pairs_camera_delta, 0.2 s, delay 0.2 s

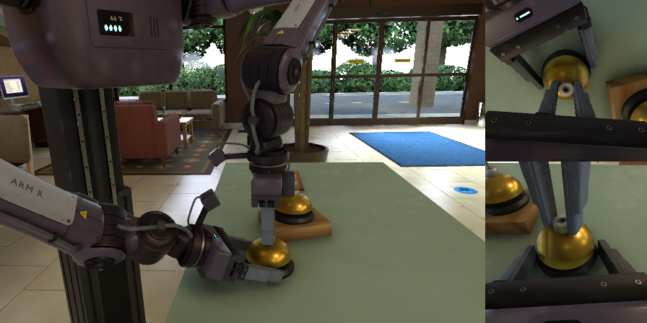R 37 180 618, 86 29 42, 36 24 -90, 92. L 46 129 609, 2 96 27, 13 -27 95, 22. Base. Camera 352, -2 -96 -26

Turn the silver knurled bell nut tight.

R: position x=+0 y=+0 z=+0 rotation rx=+0.1 ry=-0.1 rz=-0.1 grip=-10 | L: position x=+0 y=+0 z=+0 rotation rx=+0.2 ry=+8.2 rz=+2.3 grip=-22 | base forward=+0 left=+0 turn_left=+0.0
